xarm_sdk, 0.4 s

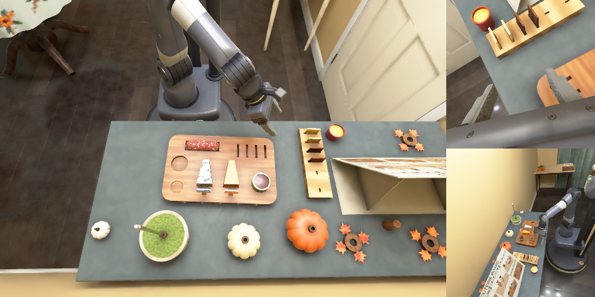R 347 351 113, 18 59 -79, 96 -27 1, 78. Base. Camera 724 166 734, -41 3 -91, 1 100 2
arm.set_servo_cartesian([347.1, 350.7, 113.2, 179.2, -37.7, 74.6])
arm.set_gripper_position(602)
base.move(0.0, 0.0, 0.0)

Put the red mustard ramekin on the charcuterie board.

arm.set_servo_cartesian([325.8, 447.0, 112.7, 179.7, -39.4, 65.8])
base.move(0.1, -0.1, 0.0)
